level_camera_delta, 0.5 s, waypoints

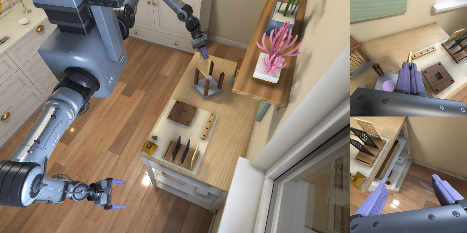R -253 982 215, 62 77 10, 15 1 -99, 94. L 177 902 1009, 40 64 -65, -85 0 -52, 4. Base. Camera 2045, -1 84 54, 100 2 0

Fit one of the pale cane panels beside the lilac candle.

L500513500500500500496 B500500500
